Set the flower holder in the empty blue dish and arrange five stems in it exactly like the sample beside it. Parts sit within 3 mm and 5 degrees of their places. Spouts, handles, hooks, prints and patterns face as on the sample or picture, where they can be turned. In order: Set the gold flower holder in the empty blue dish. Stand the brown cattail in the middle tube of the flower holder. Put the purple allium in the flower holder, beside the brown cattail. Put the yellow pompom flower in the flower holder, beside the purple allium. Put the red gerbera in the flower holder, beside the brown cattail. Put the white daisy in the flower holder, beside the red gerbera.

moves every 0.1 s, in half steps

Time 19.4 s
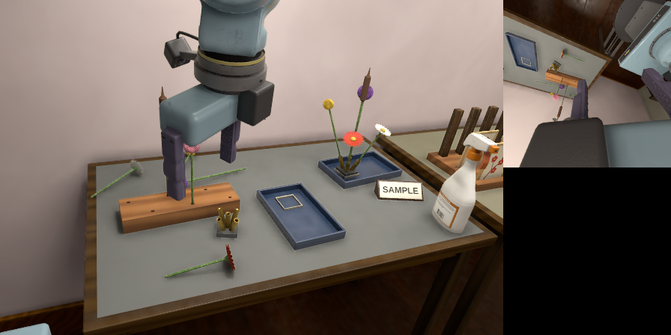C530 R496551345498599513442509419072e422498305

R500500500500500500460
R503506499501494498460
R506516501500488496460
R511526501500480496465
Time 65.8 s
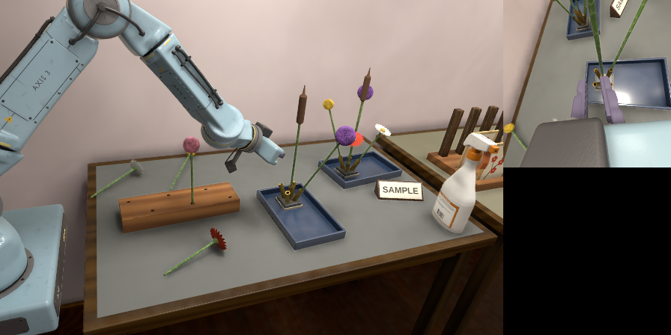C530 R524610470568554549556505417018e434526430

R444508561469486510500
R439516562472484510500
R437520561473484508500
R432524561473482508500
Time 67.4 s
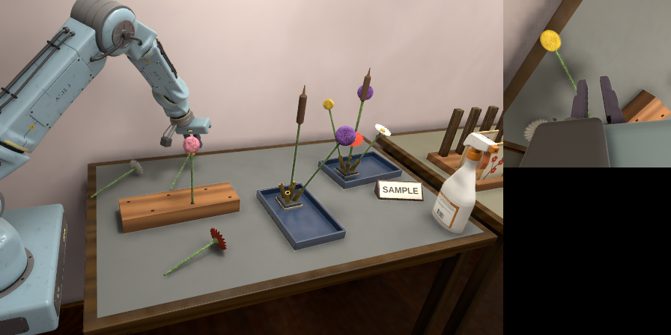C530 R464636517527594521594479473018e431535446

R442536532483480511500
R456532526487486507500
R472526519494490503500
R485516510496494503500
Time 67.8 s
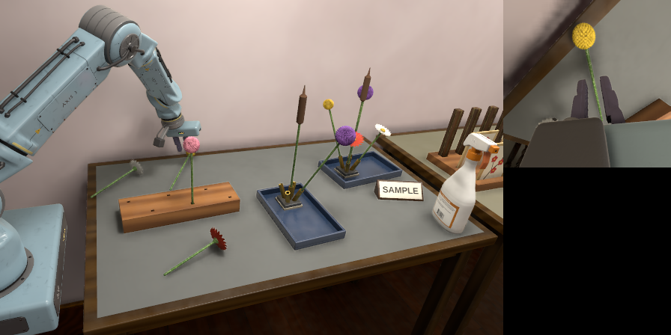C530 R455643522520597515597482484018e431542452

hold
hold
hold
R504518505
R511534508501502498500
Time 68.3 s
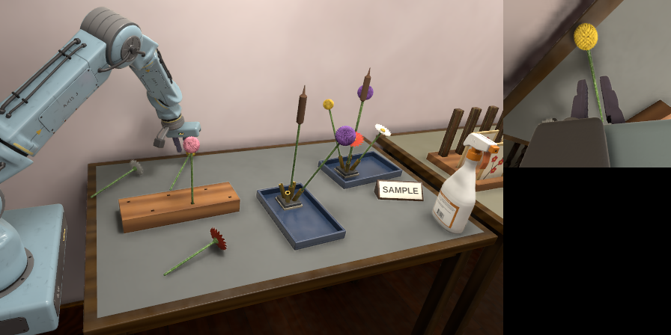C530 R455644522520597515597483484018e431543453

R513542509
R511536506
R510526503
R511518501
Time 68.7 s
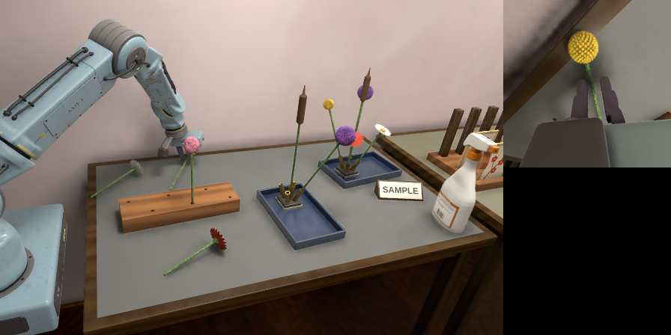C530 R458652524520597515597482484018e433549456

R506508501
hold
hold
hold
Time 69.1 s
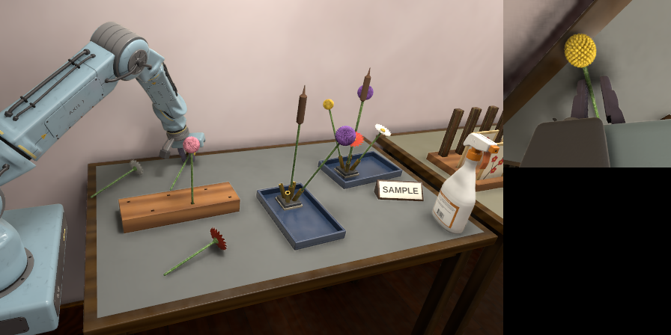C530 R459653524521597515597482483018e433550457

R500500500500500500489
hold
hold
hold
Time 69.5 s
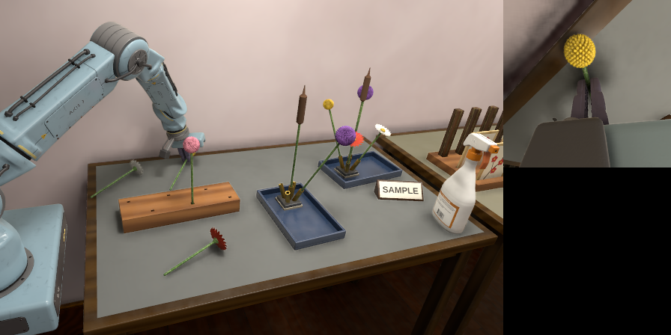C530 R459653524521597515597482483005e433550457

hold
hold
R500478500
R500452500
R500430500
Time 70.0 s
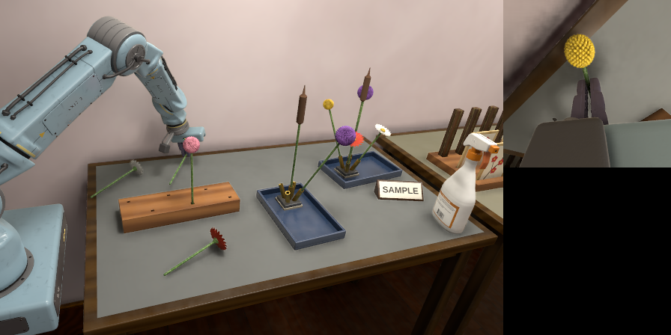C530 R459646524521597515597482483004e433547455

R498428499
R500452500
hold
hold
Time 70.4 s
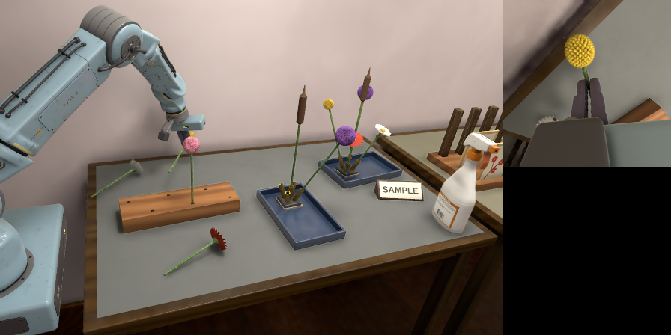C530 R459638524521597515597482483004e431542452

R500500500
R501496498
R505480491500502496500
R511462483500504488500
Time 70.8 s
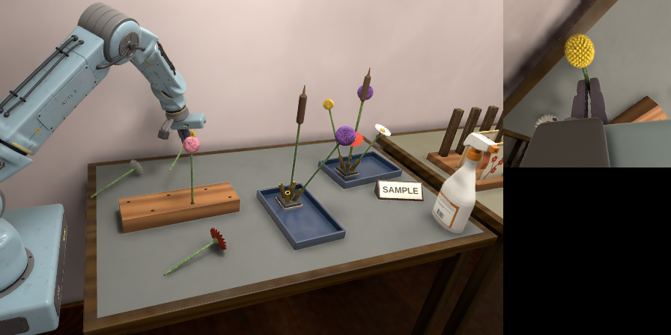C530 R459635523523596515596480482004e431540451

R521448475500506479500
R530444466501508473500e462454482
R539444462503510470500
R548446462504512468500
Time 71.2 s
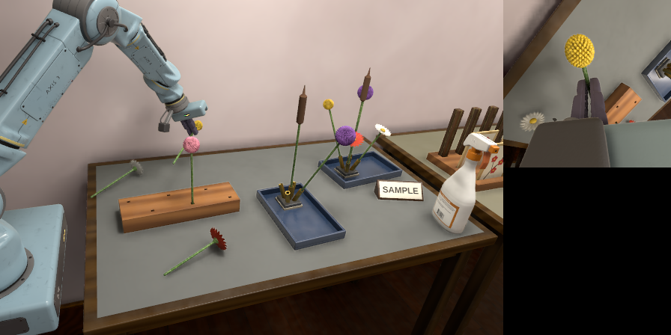C530 R467623515543589514589461476004e423531447

R553448465505512466500
R559452466508510465500
R567454466511508467500
R571456466513508468500
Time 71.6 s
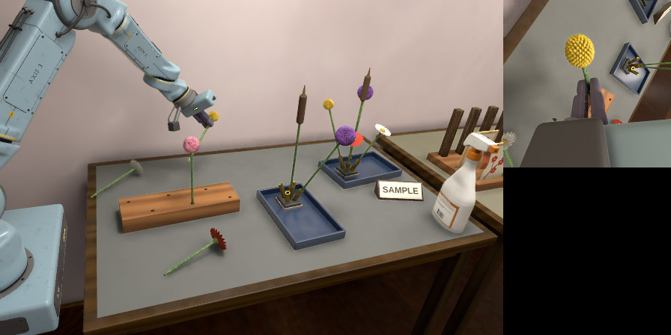C530 R480613508565575516575442467004e414524445

R577460467515510469500
R580464471516510470500
R582468475517512473500
R581472476518512476500
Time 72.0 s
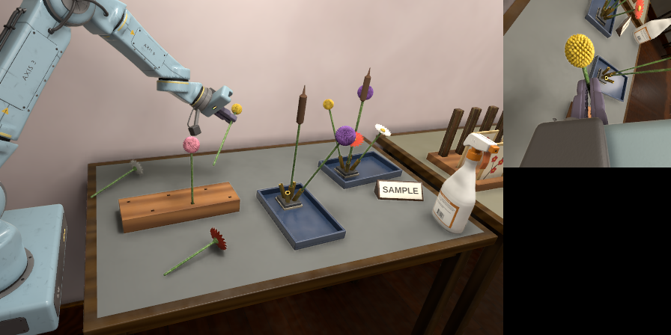C530 R498605501580557518558433454004e411524447

R581476481521512478500
R582478483524514477500
R584480484524516477500
R583482486525516479500
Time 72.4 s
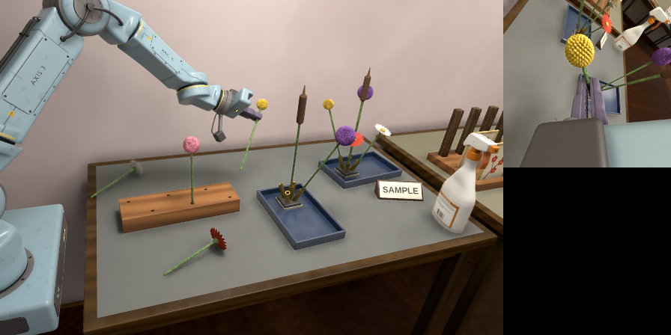C530 R516600498590540517541434437004e417529449

R579482489525516479500
R576484491527516480500
R570488493527518480500
R567488494527518480500
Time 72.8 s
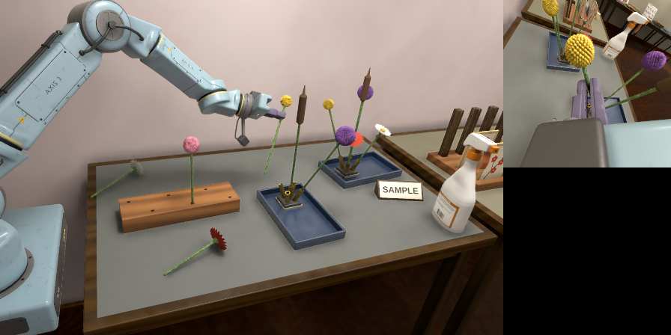C530 R532597496597523511523444421004e426537451

R561488497527518480500
R554490498525518479500
R550492500525516479500
R547494501521514482500
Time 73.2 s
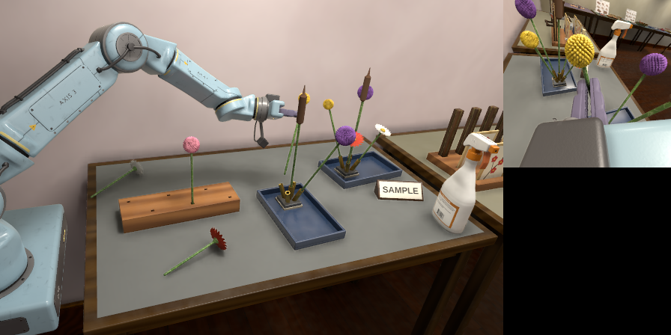C530 R544595495600507502505458410004e433548455

R540496497517512486500
R533502498513510489500
R519502499508504493500
hold
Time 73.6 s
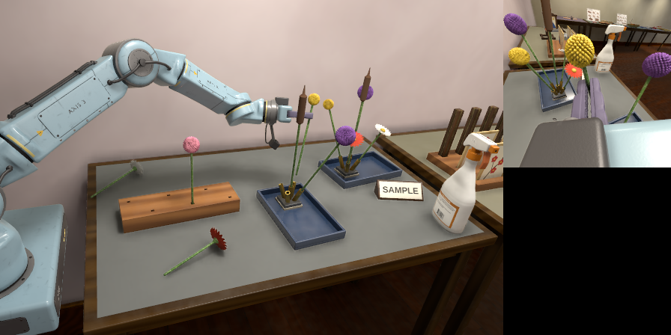C530 R550595495600501497497465406004e438557457

R498498499500500500500
R500502500
hold
hold
R499510497
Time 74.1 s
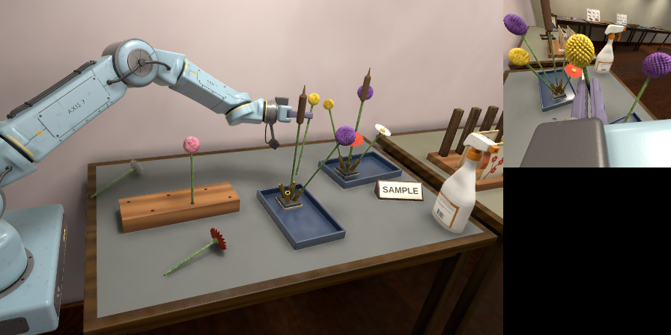C530 R550595495600501497497465406004e438556457

R498518492
R498520492
R497516494
R497516494
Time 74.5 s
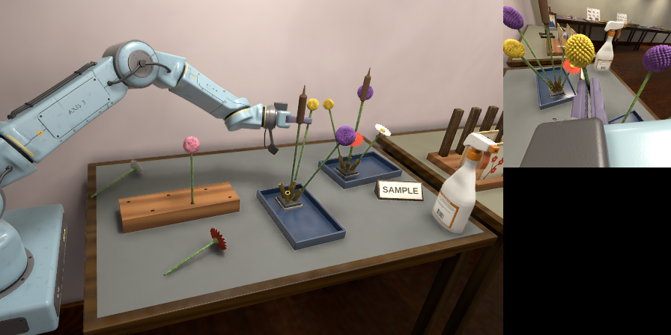C530 R549599493600501497497465406004e438557457

R498514495
R498518492
R496522491
R496528491
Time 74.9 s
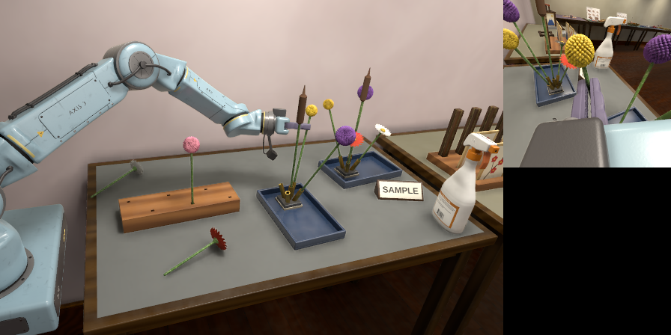C530 R548603492600501497497465406004e438558458

R496530491
R496526491
R497518494
R497510496
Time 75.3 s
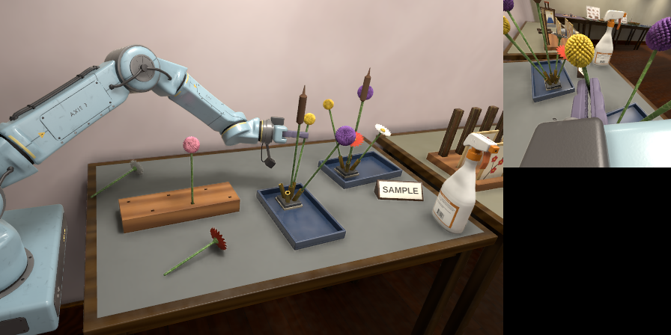C530 R548608490600501497497465406004e438560459

hold
hold
hold
R500500500499502502512
hold
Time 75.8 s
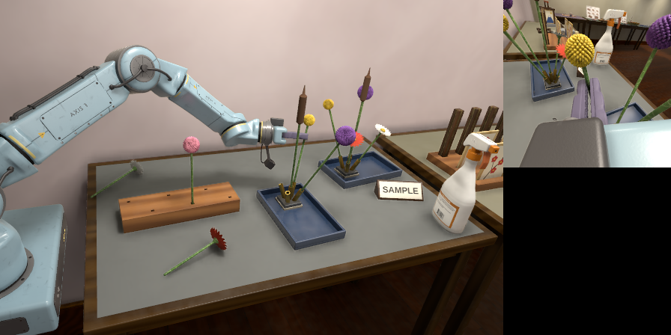C530 R548609490600501496497465406005e438561459

R500500500500500500500
hold
hold
hold
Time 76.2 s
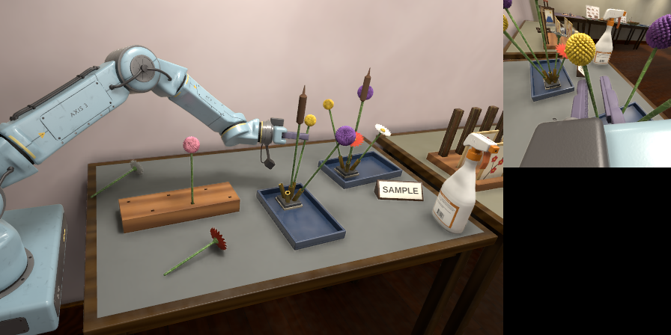C530 R548609490600501496497465406018e438561459

hold
hold
hold
hold
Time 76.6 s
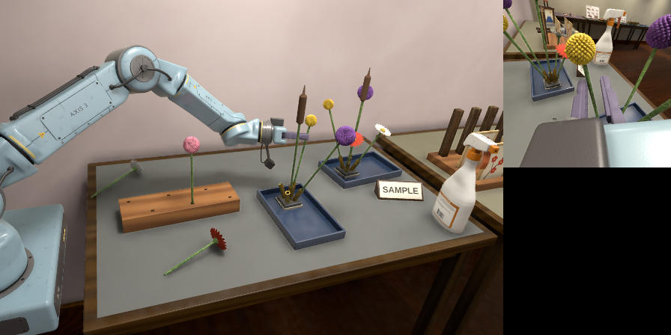C530 R547609490600501496497465406018e438561459

hold
hold
R486502504
R471502507
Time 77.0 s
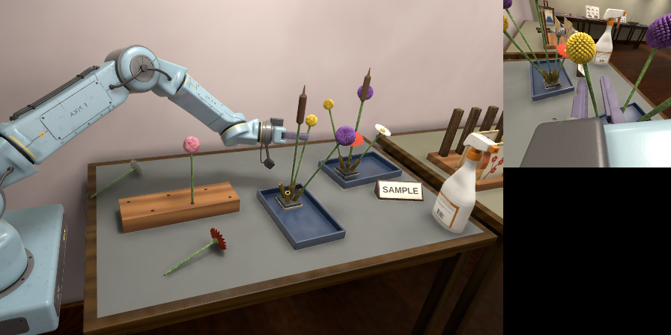C530 R547609490600501496497465406018e437560459

R450500509
R437496502499500502500
R441474486498500512500
R455450466495500525500
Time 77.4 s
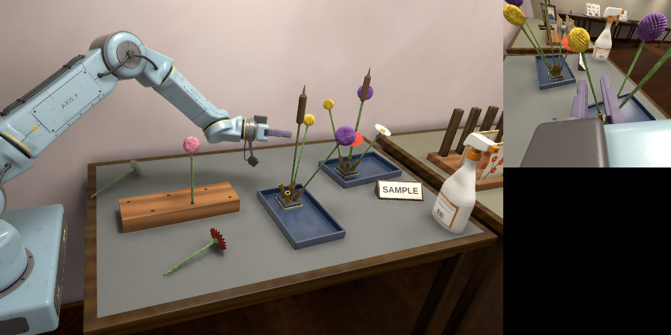C530 R535607490600505496498464407017e430551460

R467444452493500533500
R474454452491498534500
R477462451491498534500
R479468447491500534500
